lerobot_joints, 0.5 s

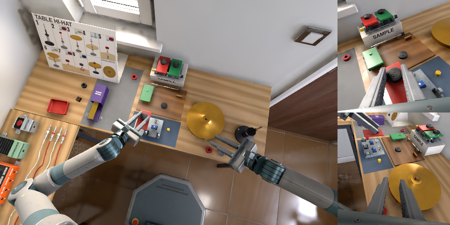R joints 62 60 -97 129 40 -24 -157, 491 -106 155, 34 72 -60, 90 -43 0, 26. L joints -1 49 -30 131 10 -52 -144, 531 247 104, 76 -26 -59, -35 -94 -4, 34. Torso joints 794. Base. Camera 313 74 1051, 27 6 -96, 25 -97 1
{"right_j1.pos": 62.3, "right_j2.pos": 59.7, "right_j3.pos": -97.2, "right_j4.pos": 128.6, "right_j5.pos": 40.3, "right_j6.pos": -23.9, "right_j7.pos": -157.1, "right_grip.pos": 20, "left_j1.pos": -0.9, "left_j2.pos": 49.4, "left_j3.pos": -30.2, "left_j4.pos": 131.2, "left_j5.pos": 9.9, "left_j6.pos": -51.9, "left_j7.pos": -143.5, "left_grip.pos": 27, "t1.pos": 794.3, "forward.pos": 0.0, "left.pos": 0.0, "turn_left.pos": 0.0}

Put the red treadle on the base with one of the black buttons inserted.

{"right_j1.pos": 62.3, "right_j2.pos": 59.7, "right_j3.pos": -97.2, "right_j4.pos": 128.6, "right_j5.pos": 40.2, "right_j6.pos": -23.9, "right_j7.pos": -157.1, "right_grip.pos": 20, "left_j1.pos": -5.2, "left_j2.pos": 50.7, "left_j3.pos": -29.3, "left_j4.pos": 129.9, "left_j5.pos": 7.3, "left_j6.pos": -47.4, "left_j7.pos": -142.2, "left_grip.pos": 0, "t1.pos": 794.4, "forward.pos": 0.0, "left.pos": 0.0, "turn_left.pos": 0.0}
